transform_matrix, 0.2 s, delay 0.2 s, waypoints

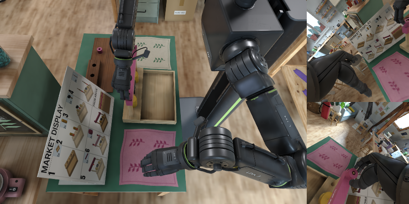R 448 176 1009, -2 1 -100, 19 98 1, 31, tips 13 15 105, 20 60 106, 5 57 106, -8 36 47, -18 35 43. L 344 454 1085, 0 0 -100, -100 0 0, 81, tips 13 10 103, 18 -89 104, 3 -90 105, -11 -90 102, -24 -88 86. Base. Camera 397 559 1644, -6 -47 -88, -100 6 4
right matrix: -0.981 0.194 -0.020 0.448 0.194 0.981 0.013 0.176 0.022 0.009 -1.000 1.009; gripper: 0.031; thumb: 0.013 0.015 0.105; index: 0.020 0.060 0.106; middle: 0.005 0.057 0.106; ring: -0.008 0.036 0.047; little: -0.018 0.035 0.043
left matrix: -0.001 -1.000 -0.002 0.344 -1.000 0.001 -0.003 0.454 0.003 0.002 -1.000 1.085; gripper: 0.081; thumb: 0.013 0.010 0.103; index: 0.018 -0.089 0.104; middle: 0.003 -0.090 0.105; ring: -0.011 -0.090 0.102; little: -0.024 -0.088 0.086
base: 0.000 0.000 0.000

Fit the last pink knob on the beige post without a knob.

right matrix: -0.981 0.191 -0.021 0.470 0.191 0.982 0.013 0.127 0.023 0.009 -1.000 1.028; gripper: 0.055; thumb: 0.013 0.005 0.105; index: 0.020 0.073 0.106; middle: 0.005 0.073 0.106; ring: -0.008 0.034 0.053; little: -0.017 0.034 0.048
left matrix: 0.000 -1.000 -0.001 0.344 -1.000 0.000 -0.001 0.453 0.001 0.001 -1.000 1.085
